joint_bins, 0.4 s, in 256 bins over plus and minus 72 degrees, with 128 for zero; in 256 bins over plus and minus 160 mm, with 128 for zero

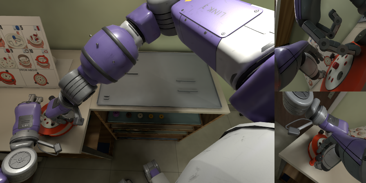R joints 106 15 -116 108 42 -37 53, 388 114 66, 1 1 -100, 42 91 2, 27, tips 15 26 124, 24 68 125, 6 68 125, -10 40 66. L joints 75 60 -108 116 -51 -65 100, 491 203 76, 73 13 -67, -66 38 -65, 30, tips 14 -25 124, 24 -70 126, 6 -69 126, -10 -40 66. Torso joints 463. Base. Head -29 60. Camera 129 -33 534, 44 -25 -86, -49 -87 0

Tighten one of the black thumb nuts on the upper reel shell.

128 128 128 128 128 128 127 59 129 130 128 128 126 127 128 124 128 128 128 128 128 128 128 128 128 128 128 122 128 128 128 128 128 128 128 128 128 128 128 128 128 128 128 128 128 128
